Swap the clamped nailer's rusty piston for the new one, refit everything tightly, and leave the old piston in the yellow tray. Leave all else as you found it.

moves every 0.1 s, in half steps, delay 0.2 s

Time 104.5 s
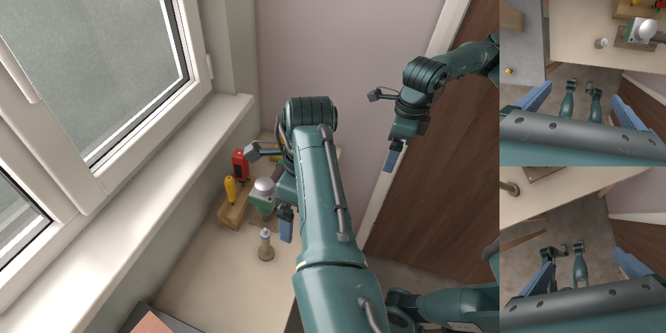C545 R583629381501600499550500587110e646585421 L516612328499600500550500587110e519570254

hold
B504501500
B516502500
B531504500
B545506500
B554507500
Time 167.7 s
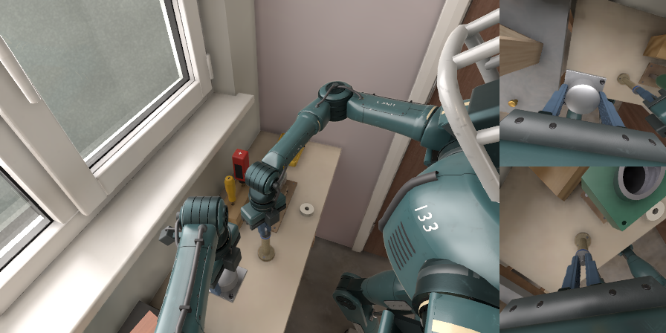C545 R500672357500600500581500559011e550605411 L476645313500600500541500591055e478586239

R500456500
R500440500
R500418500
R501404502
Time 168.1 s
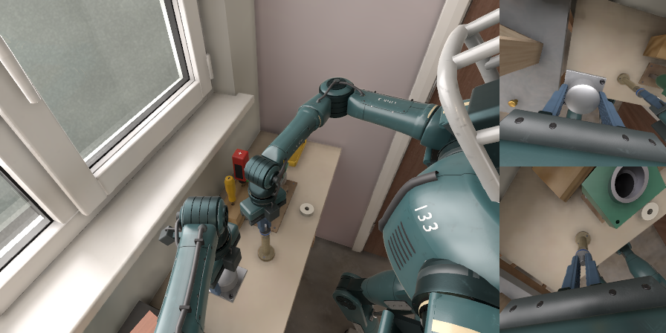C545 R500666357500600500581500559011e550603412 L476645313500600500541500591055e478586239

R502406504
R502418510
R501430532
R500440556
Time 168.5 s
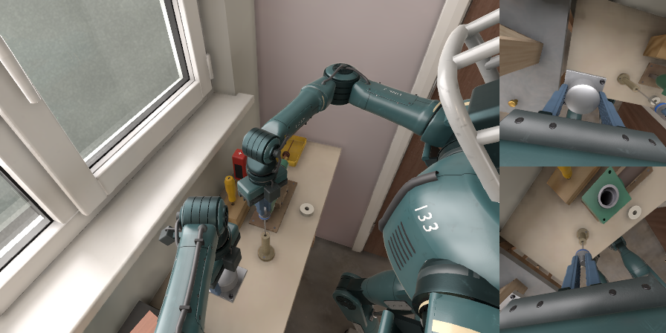C545 R500647357500600500581500559011e551594412 L476645313500600500541500591055e478586239

R501446578
R503452588
R504464590
R503478579
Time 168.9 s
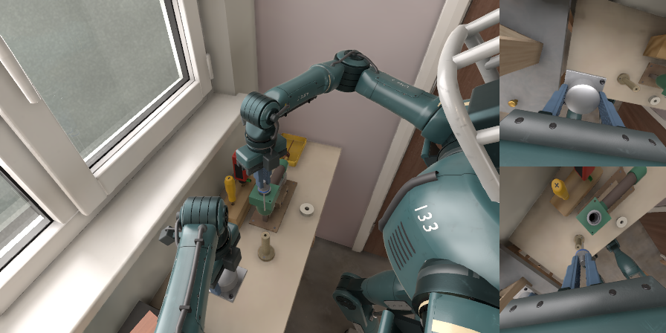C545 R501634370500600500581500559011e557588417 L476645313500600500541500591055e478586239

R501490558
R500494535
R500498515
hold
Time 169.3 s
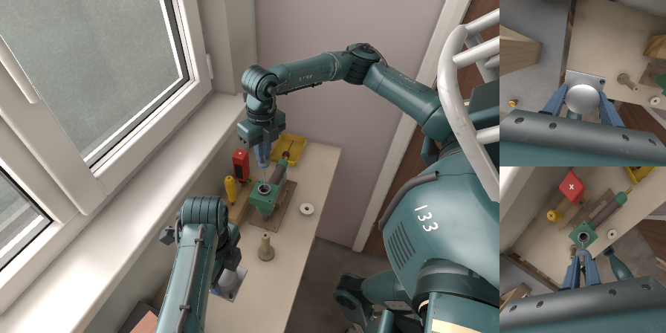C545 R501630385500600500581500559011e565586424 L476645313500600500541500591055e478586239

R500500500
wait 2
R500508500
R500520500
R500540500
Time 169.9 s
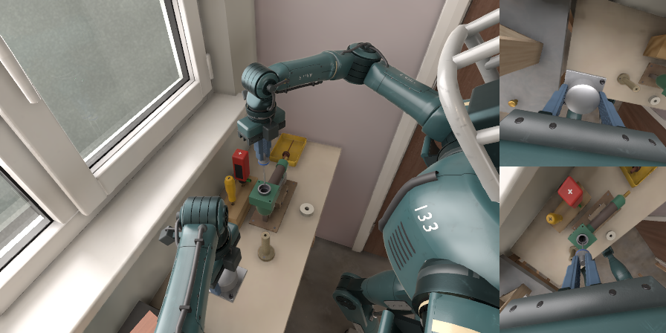C545 R501630386500600500581500559011e565587424 L476645313500600500541500591055e478586239

R498556501
R498570501
R501576502e499528503
R500568500
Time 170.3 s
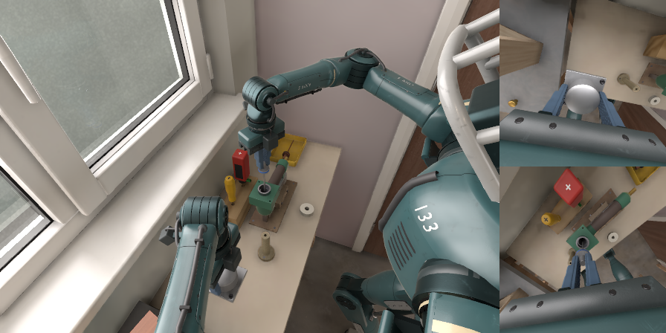C545 R501639386500600500581500559011e565590424 L476645313500600500541500591055e478586239

R500556500
R500540500
R501526502
R501518502
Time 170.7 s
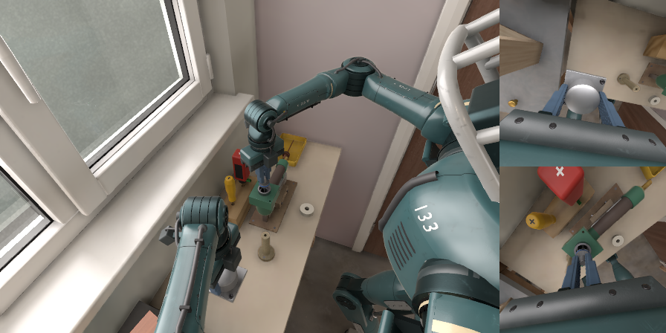C545 R501654386500600500581500559011e565597425 L476645313500600500541500591055e478586239

R500516500
R500516500502502499500
R500514500
R500510500500500500500
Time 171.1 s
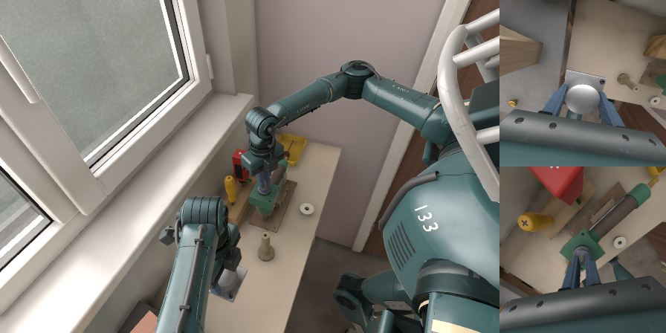C545 R501657386500600500581500559011e565598425 L476645313500600500541500591055e478586239

hold
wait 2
R501516502
R501522502
R501530502
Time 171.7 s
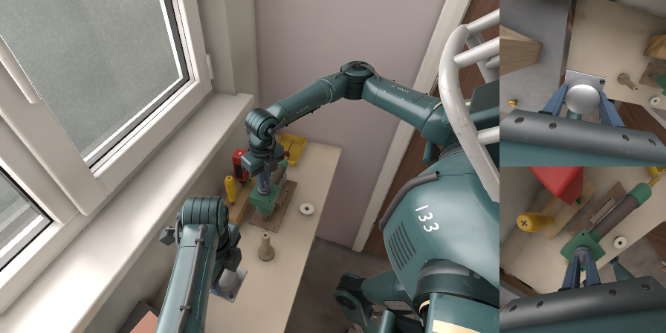C545 R501657386500600500581500558011e565599425 L477645313500600500541500591055e478586239

R501536502
R503540501
R503540501
R503536501
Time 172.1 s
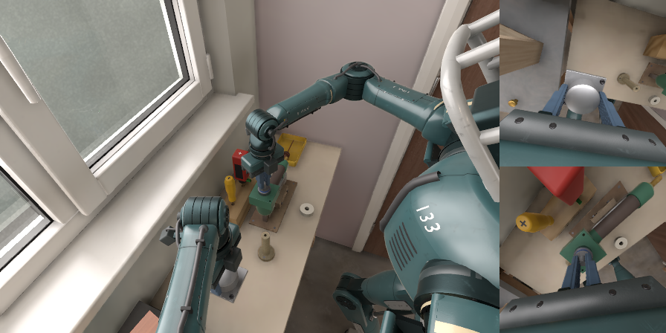C545 R501658386499600500581500558011e565599425 L477645313499600500541500591055e478586239

hold
hold
R503524501
R503516501
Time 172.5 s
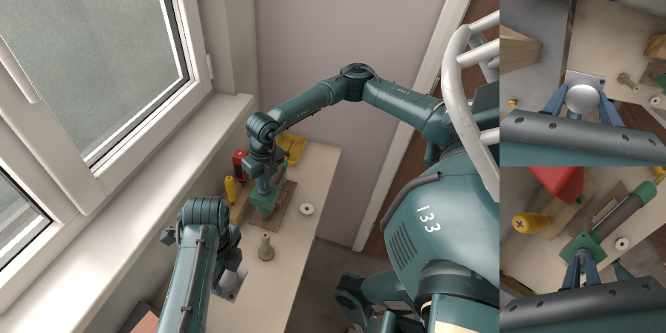C545 R501660386499600501581500558011e565600425 L477645313499600500541500591055e478586239

R503508501
R503504501501500497511
R503502501
hold
